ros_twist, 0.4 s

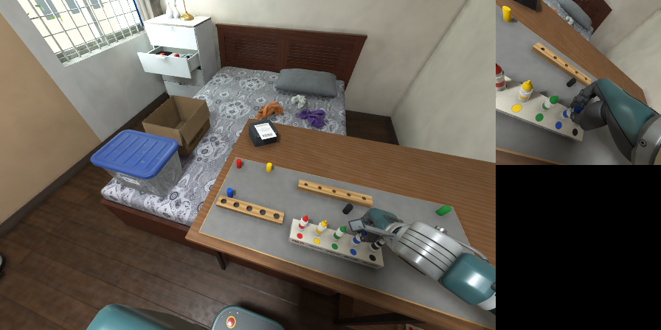R 426 -234 908, 0 0 -100, 100 -8 0, 7, tips 15 34 124, 24 54 126, 6 58 124, -10 43 56, -22 42 51. Base. Camera 127 19 1446, 63 20 -75, 31 -95 0

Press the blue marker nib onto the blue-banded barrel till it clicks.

twist: {linear: {x: 0.002, y: -0.001, z: -0.011}, angular: {x: 0.00, y: 0.00, z: 0.00}}
gripper: {position: 0.009}
thumb: {thumb_x: -0.006, thumb_y: -0.038, thumb_z: 0.009}
index: {index_x: 0.007, index_y: 0.022, index_z: 0.008}
middle: {middle_x: 0.000, middle_y: 0.023, middle_z: 0.007}
ring: {ring_x: 0.000, ring_y: 0.000, ring_z: 0.000}
little: {little_x: 0.000, little_y: 0.000, little_z: 0.000}
cmd_vel: {linear: {x: 0.000, y: 0.000}, angular: {z: 0.000}}
